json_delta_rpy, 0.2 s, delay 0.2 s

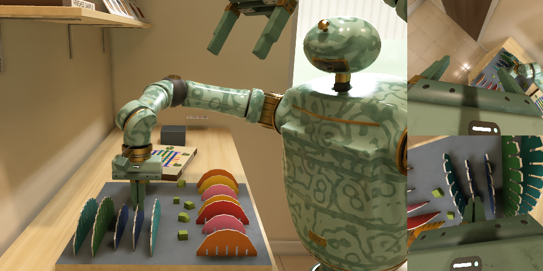R 572 -197 93, 1 0 -100, 86 -51 1, 2. L 522 107 473, 53 0 -85, 0 -100 0, 110. Base. Camera 876 589 490, -51 -82 -26, -85 52 2

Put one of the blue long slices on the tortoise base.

{"right": {"position": {"x": -24.8, "y": -37.0, "z": 3.6}, "rotation": {"roll": -0.3, "pitch": 0.1, "yaw": -0.8}, "grip": 0.00}}
